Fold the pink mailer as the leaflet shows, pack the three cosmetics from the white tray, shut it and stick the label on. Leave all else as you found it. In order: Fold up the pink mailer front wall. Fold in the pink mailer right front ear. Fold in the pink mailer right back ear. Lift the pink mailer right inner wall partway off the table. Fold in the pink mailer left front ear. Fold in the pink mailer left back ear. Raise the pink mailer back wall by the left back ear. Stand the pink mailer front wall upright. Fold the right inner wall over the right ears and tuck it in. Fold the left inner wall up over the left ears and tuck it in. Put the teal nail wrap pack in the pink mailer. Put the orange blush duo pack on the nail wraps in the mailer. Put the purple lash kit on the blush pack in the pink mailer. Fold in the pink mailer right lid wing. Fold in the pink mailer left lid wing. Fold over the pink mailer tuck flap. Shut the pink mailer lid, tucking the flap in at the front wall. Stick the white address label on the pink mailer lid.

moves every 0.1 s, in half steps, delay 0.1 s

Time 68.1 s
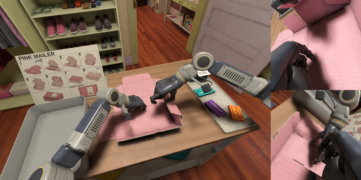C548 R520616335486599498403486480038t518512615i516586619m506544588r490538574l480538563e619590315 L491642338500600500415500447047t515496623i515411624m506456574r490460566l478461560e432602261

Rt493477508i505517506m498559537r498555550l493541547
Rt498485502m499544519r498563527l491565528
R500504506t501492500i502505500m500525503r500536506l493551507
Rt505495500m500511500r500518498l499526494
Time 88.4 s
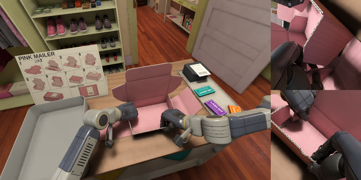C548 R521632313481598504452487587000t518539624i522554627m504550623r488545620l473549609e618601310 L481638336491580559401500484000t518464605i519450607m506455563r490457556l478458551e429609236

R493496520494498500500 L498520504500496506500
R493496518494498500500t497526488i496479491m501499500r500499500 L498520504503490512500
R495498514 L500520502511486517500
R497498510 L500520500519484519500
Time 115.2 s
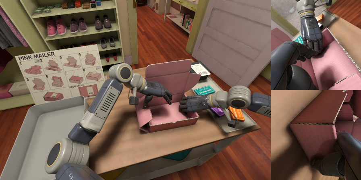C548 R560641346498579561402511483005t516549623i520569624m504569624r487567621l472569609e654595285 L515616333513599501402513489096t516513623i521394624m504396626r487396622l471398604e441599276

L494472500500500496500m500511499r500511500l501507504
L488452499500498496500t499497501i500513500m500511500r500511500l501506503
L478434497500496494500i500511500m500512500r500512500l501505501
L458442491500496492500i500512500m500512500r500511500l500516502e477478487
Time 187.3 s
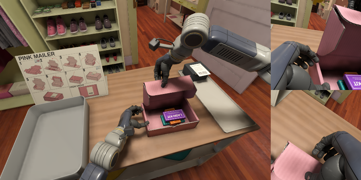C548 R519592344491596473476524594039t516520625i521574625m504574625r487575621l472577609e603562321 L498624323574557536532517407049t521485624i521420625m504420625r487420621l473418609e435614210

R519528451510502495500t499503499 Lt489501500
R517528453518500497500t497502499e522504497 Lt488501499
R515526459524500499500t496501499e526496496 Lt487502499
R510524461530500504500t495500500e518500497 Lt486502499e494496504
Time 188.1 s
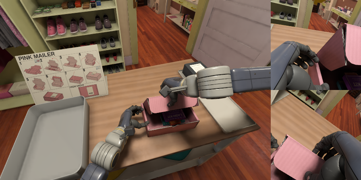C548 R523602328490599507477491597040t516520624i521575625m504575625r487575621l472577609e610563320 L499624322574557536533516407049t519485624i521420625m504420625r487420621l473418609e435615211

R506532470534500506500 Lt483503499
R506534472534500504500
R506534474534500504500e462506506 Lt482503498
R505536476532500504500i500499500m500500501e454504505
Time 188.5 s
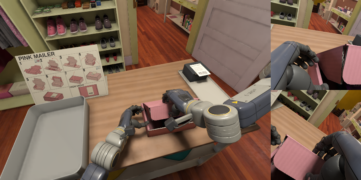C548 R524609322485593534478463590041t514519624i521575625m504575625r487575621l472577609e604564321 L499624322574557536533516407049t518485625i521420625m504420625r487420621l473418609e435615211

R505538478532500504500t498502500 Lt482503498
R503538480532500506500 Lt481503498
R503536484530500506500 Lt481504498
R503528490526500504500i501498500m499499500
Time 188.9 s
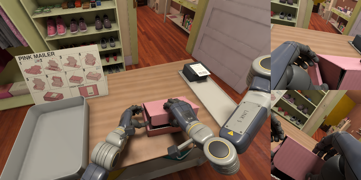C548 R525616318481582554480443580042t514518624i521575625m504575626r487575621l472577609e592568322 L499623323574557536533516407049t517485624i521420625m504420625r487420621l473418609e435614211

R500520494518502501500t499503500 Lt480504497
R500512496510502501500
Rm500499499 Lt479504497
Ri499498500
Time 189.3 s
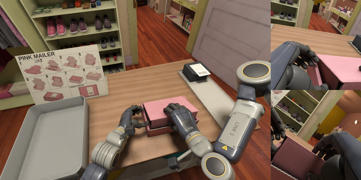C548 R525618317481577561482436575042t514518625i522575626m503575626r487575621l472577609e587572321 L499623323574556536533516407050t517485624i521420625m504420625r487420621l473418609e435614211

Rt500504500m501498499
L496512500t479504497
R502502500494500498500e508490502
R506500500488500495500 L496510500
R510500499480502493500 L494498500t479504497
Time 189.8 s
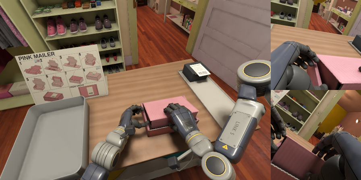C548 R525618317482580558481440577042t515518625i521575626m504575625r487575621l472577609e589570321 L499623323574556536533516407050t516485624i521420625m504420625r487420621l473418609e435615211

R514500497474502492500t499505499i500497499 L492484500500504506500t479505497
R512502495470502492500 L484474499495508510500t482504498
R508506493466502492500e540498500 L476470499493514514500t489503498
R504512492466500494500m500498500 L474470498491518515500t495501499
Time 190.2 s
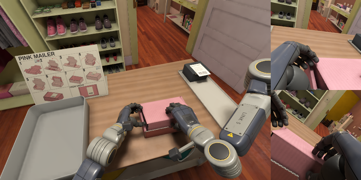C548 R528619315488591539479459589037t514522624i521573625m504575625r487575621l472577609e597570322 L496619323572562530528514405054t497489622i521420625m504420625r487420621l473418609e427605215

R504516492468500494500t501498500 L478470499491516515500t512498502
R502518492470500496500t501497500i499500500 L484474497493512512500t517497502
R502520494476500499500i500501500m500497499 L490482497494510508500t515496502
R502518496482500499500i500502500 L496490498t508497501
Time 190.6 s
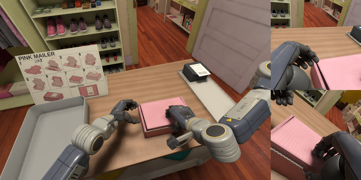C548 R528623314491598519478480595039t515520624i521573625m504575625r487575621l472577609e604573321 L491614322569570519517510402052t512487624i521420625m504420625r487420621l473418609e420589219

R502516498486500497500m499497499 L500496498500502502500
Re508498500
hold
hold
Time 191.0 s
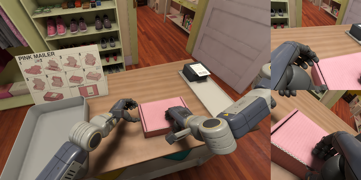C548 R528625313493599513478486596039t515520624i521574625m503573624r487575621l472577609e605574321 L491614322569570518516510402050t515485625i521420625m504420625r487420621l473418609e420588219

Rm500500501
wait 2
R504502498m501501501
hold
Rm501502501
hold
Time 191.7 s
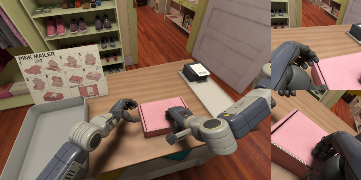C548 R529625313493599513478486596039t515520624i521574625m504573625r487575621l472577609e605573321 L491614322569570518516510402050t515485625i521420625m504420625r487420621l473418609e420588219

Rm500502501
R502490496t500504500i500496500m500496500r500496500l500494500 L504498500502502502500t500492500i500508501m500508501r500508500l499509500
R502470494 L504498502502508506500t500488500i500512500m500511500r500512500l499512500
R506456498500492500500t500504500m499494499r500496500l500494500 L504496504503516510500t500493500i500508500m500508500r500507500l500507500
R514454503502480496500t500504500i500497500m499496500r500496500l500496500 L506494506507522512500t501487497i500507498m500503499r500505500l500505500
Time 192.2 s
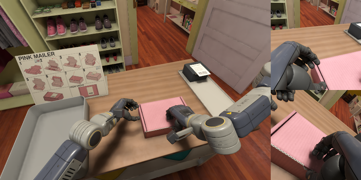C548 R529620313493599513475486596032t515523624i521571625m504569625r487571621l472571609e607571321 L491614323567573515509512401031t515476625i521430625m504430625r487430621l472428609e419587222

R524462507506468492500i500497500r500496500e563460486 L507492508507524514500t500498500i500503500m500503500
R533474514509458489500t500503500i500497500 L507494508507526516500t501489497i500506499m500503499
R537484518509450487500i500499500 L507492510509528519500t502478492i499513497m500507498
R539486520509448487500t501512497i500495499m501496499 L509492511509530519500t500498500i500501500m500501500
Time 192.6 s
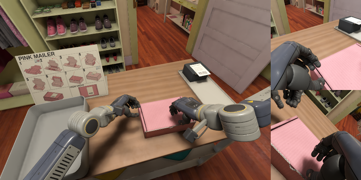C548 R535614316497599516447484583026t515526624i521568625m504566625r487567621l472569609e624564316 L492612325560580507488517402013t516464621i521438624m504433624r487432621l472430609e419587228

R539486522509446487500t500503499i500499500m500499499 L509494509507530516500t499510503i500495501m500499501
R539486520509446485500t501510498i500495499m500497499 L507494508507528516500
R543490521511446485500t499494502i500501501m500502501e586470431 L505494508509528519500i500496501
R549494523511444487500m500502501e577474427 L505494508509528519500e499484542
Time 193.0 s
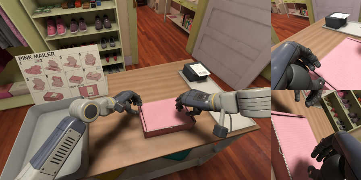C548 R542611321500598521420487559015t516534622i521564624m504564624r487567621l472569609e640561306 L493612326551586500467520408024t515472624i521433625m504433625r487432621l472430609e419586235

R552498527509444487500e564484430 L507494508507528516500
R554498529509446487500e550496441 L507494508507526516500
R554500527511448487500e535514454 L507494508507526516500
R554500527511446487500e526536468 L506494506507528516500
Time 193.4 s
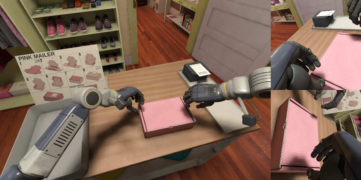C548 R554611327500596528403493522024t515527624i521566625m504566625r487567621l472569609e654557291 L494611328539592496446519418025t515473624i521433625m504433625r487432621l472430609e419583244

R554502529511446483500 L506494506507528516500
R550504531515450477500 L505494508509528519500
R544508535522454471500 L507494508509528519500
R540512537528462466500 L508494506507528516500
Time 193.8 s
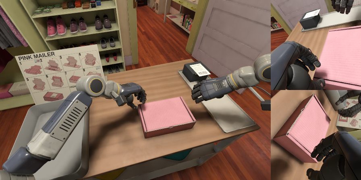C548 R565611335501592538402507484024t515527625i521566625m504566625r487567621l472569609e659564287 L495610331525597495428515432025t515473624i521433625m504433625r487432621l472430609e421580252

R536514538530468464500e485472517 L508494504507528516500
R536516540532468462500e489468513 L506494506509528519500
R535516542532468464500e487478513 L506496506509528519500
R536516540532470464500e487480511 L508496504507526516500
